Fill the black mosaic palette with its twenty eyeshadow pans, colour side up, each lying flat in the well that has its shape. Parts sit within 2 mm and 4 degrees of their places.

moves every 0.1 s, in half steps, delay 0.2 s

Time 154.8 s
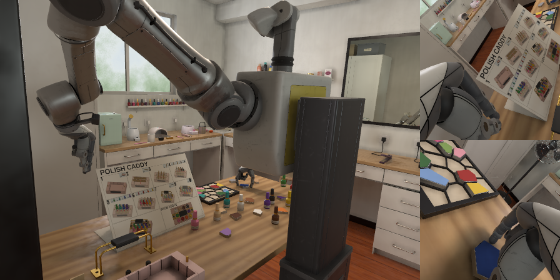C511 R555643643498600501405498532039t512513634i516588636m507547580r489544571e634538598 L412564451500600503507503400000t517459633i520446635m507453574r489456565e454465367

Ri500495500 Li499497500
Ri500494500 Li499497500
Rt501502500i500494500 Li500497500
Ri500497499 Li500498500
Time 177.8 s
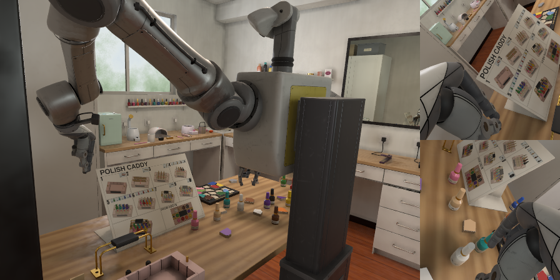C511 R549615572498600500401498486026t514521634i516580635m507547580r489544571e644516596 L412564451500600503507503400000t517459633i520446635m507453574r489456565e454465367

R596504468500544500500 Li500497500
R598504467500544500500e540466460 Li500497500
R598504467498542501500e524458473 Li500497500
R598504467497542499500e519464476 Li500497500
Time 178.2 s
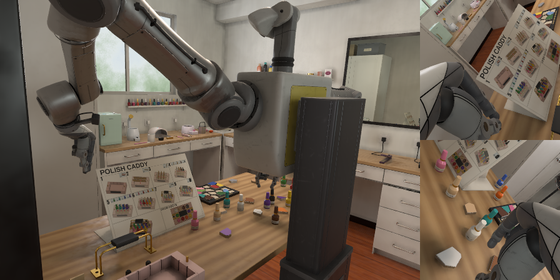C511 R572615564498600501403497523026t514521634i516580635m507547580r489544571e660512582 L412564451500600503507503400000t517459633i520446635m507453574r489456565e454465367

R599506469497540499500e515472478 Li500497500
R601512468499538498500e516486480 Li500497500
R600524466499536498500e519506481 Li500497500
R592540468499534498500e528528476 Li500497500
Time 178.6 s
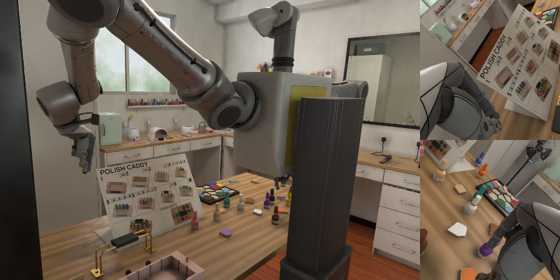C511 R592615557497600502414497551026t514521634i516580635m507547580r489544571e665503577 L412564451500600503507503400000t517459633i520446635m507453574r489456565e454465367

R575558475499528498500e535550467 Li500497500
R556568481499522498500e533566464 Li500497500
R532564487499516498500 Li500497500
R513548495499510498500 Li500498500
